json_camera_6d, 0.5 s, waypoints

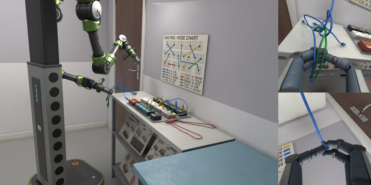R 0 -259 1824, 53 52 67, -38 -56 74, 0, tips 0 -7 128, 12 13 132, -12 0 127. L -218 2 1794, 87 37 33, 33 5 -94, 0, tips 0 3 129, 12 -2 131, -12 -3 130. Base. Camera 1334, 3 -97 -24
{"right": {"position": [0.000, -0.259, 1.824], "rotation": [-0.758, 0.644, 0.100, -0.379, -0.560, 0.737], "gripper": 0.000, "thumb": [0.000, -0.007, 0.128], "index": [0.012, 0.013, 0.132], "middle": [-0.012, 0.000, 0.127]}, "left": {"position": [-0.218, 0.002, 1.794], "rotation": [0.364, -0.928, 0.074, 0.330, 0.054, -0.942], "gripper": 0.000, "thumb": [0.000, 0.003, 0.129], "index": [0.012, -0.002, 0.131], "middle": [-0.012, -0.003, 0.130]}, "base": [0.000, 0.000, 0.000]}

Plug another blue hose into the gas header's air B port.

{"right": {"position": [0.001, -0.261, 1.823], "rotation": [-0.757, 0.646, 0.101, -0.380, -0.560, 0.736], "gripper": 0.000, "thumb": [0.000, 0.007, 0.119], "index": [0.012, -0.009, 0.116], "middle": [-0.012, -0.008, 0.122]}, "left": {"position": [-0.219, 0.002, 1.794], "rotation": [0.365, -0.928, 0.074, 0.331, 0.055, -0.942], "gripper": 0.000, "thumb": [0.000, -0.003, 0.125], "index": [0.012, 0.003, 0.127], "middle": [-0.012, 0.003, 0.128]}, "base": [0.000, 0.000, 0.000]}
